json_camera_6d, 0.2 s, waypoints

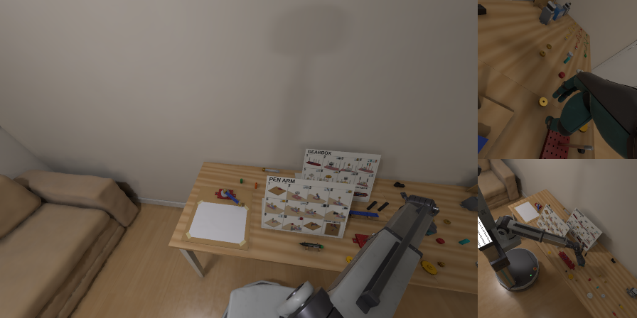R 857 341 797, -3 72 70, 98 16 -13, 40, tips 15 20 122, 24 75 123, 7 75 123, -8 32 78, -18 32 71. Base. Camera 873, 0 -73 -68
{"arm": {"position": [0.857, 0.341, 0.797], "rotation": [0.204, -0.678, 0.706, 0.978, 0.164, -0.126], "gripper": 0.040, "thumb": [0.015, 0.020, 0.122], "index": [0.024, 0.075, 0.123], "middle": [0.007, 0.075, 0.123], "ring": [-0.008, 0.032, 0.078], "little": [-0.018, 0.032, 0.071]}, "base": [0.000, 0.000, 0.000]}

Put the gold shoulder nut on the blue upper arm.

{"arm": {"position": [0.874, 0.367, 0.803], "rotation": [0.302, -0.666, 0.683, 0.953, 0.204, -0.223], "gripper": 0.040, "thumb": [0.015, 0.020, 0.122], "index": [0.023, 0.075, 0.123], "middle": [0.007, 0.075, 0.123], "ring": [-0.009, 0.032, 0.078], "little": [-0.018, 0.033, 0.070]}, "base": [0.000, 0.000, 0.000]}
